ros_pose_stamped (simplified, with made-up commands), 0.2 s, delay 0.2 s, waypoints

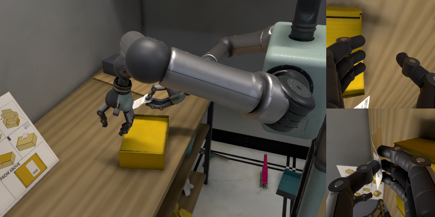R 544 -39 149, 90 16 -42, -41 -8 -91, 0, tips 0 -10 145, 23 5 146, 0 5 147, -23 3 146. L 596 164 151, 25 6 -97, 94 25 25, 45, tips 0 33 145, 23 -30 147, 0 -30 147, -23 -30 146. Base. Camera 108 959 799, 30 -79 -54, -94 -35 -2
right_pose: {position: {x: 0.5443, y: -0.0387, z: 0.1492}, orientation: {x: -0.646, y: 0.539, z: -0.348, w: 0.414}}
right_gripper: {position: 0.0000}
right_thumb: {thumb_x: 0.0000, thumb_y: -0.0097, thumb_z: 0.1446}
right_index: {index_x: 0.0230, index_y: 0.0051, index_z: 0.1461}
right_middle: {middle_x: 0.0000, middle_y: 0.0052, middle_z: 0.1473}
right_ring: {ring_x: -0.0230, ring_y: 0.0028, ring_z: 0.1459}
left_pose: {position: {x: 0.5961, y: 0.1644, z: 0.1505}, orientation: {x: 0.605, y: 0.786, z: 0.101, w: 0.078}}
left_gripper: {position: 0.0448}
left_thumb: {thumb_x: 0.0000, thumb_y: 0.0325, thumb_z: 0.1448}
left_index: {index_x: 0.0230, index_y: -0.0302, index_z: 0.1467}
left_middle: {middle_x: 0.0000, middle_y: -0.0300, middle_z: 0.1470}
left_ring: {ring_x: -0.0230, ring_y: -0.0299, ring_z: 0.1461}
base: {forward: 0.0000, left: 0.0000, turn_left: 0.000}

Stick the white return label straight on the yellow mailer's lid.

right_pose: {position: {x: 0.5150, y: 0.0052, z: 0.1493}, orientation: {x: -0.658, y: 0.525, z: -0.339, w: 0.421}}
right_thumb: {thumb_x: 0.0000, thumb_y: -0.0088, thumb_z: 0.1446}
right_index: {index_x: 0.0230, index_y: 0.0049, index_z: 0.1465}
right_middle: {middle_x: 0.0000, middle_y: 0.0020, middle_z: 0.1463}
right_ring: {ring_x: -0.0230, ring_y: 0.0025, ring_z: 0.1458}
left_pose: {position: {x: 0.5964, y: 0.1640, z: 0.1504}, orientation: {x: 0.607, y: 0.784, z: 0.102, w: 0.082}}
left_gripper: {position: 0.0450}
left_thumb: {thumb_x: 0.0000, thumb_y: 0.0331, thumb_z: 0.1449}
left_index: {index_x: 0.0230, index_y: -0.0297, index_z: 0.1469}
left_middle: {middle_x: 0.0000, middle_y: -0.0296, middle_z: 0.1469}
left_ring: {ring_x: -0.0230, ring_y: -0.0299, ring_z: 0.1460}
base: {forward: 0.0001, left: 0.0001, turn_left: 0.000}
